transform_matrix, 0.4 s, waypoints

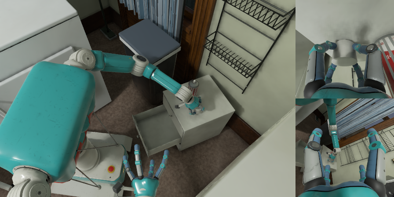R 436 -117 702, -13 99 -7, 95 14 29, 126, tips 0 -73 123, 72 0 123, 0 72 123, -72 0 123. L 671 327 284, 47 14 -87, -79 51 -35, 54, tips 0 33 122, 34 0 122, 0 -34 122, -33 0 122. Camera 500 -302 1369, -11 52 -85, 99 13 -5
right matrix: -0.300 0.945 -0.129 0.436 0.027 0.144 0.989 -0.117 0.953 0.294 -0.069 0.702; gripper: 0.126; thumb: 0.000 -0.073 0.123; index: 0.072 0.000 0.123; middle: 0.000 0.072 0.123; ring: -0.072 0.000 0.123
left matrix: -0.396 -0.786 0.474 0.671 -0.847 0.512 0.141 0.327 -0.354 -0.346 -0.869 0.284; gripper: 0.054; thumb: 0.000 0.033 0.122; index: 0.034 0.000 0.122; middle: 0.000 -0.034 0.122; ring: -0.033 0.000 0.122

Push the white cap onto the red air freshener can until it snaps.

right matrix: -0.301 0.945 -0.129 0.436 0.027 0.144 0.989 -0.117 0.953 0.294 -0.069 0.703
left matrix: -0.409 -0.798 0.442 0.669 -0.851 0.508 0.131 0.339 -0.329 -0.322 -0.888 0.432; gripper: 0.039; thumb: 0.000 0.003 0.108; index: -0.007 0.000 0.099; middle: 0.000 0.006 0.101; ring: 0.007 0.000 0.101
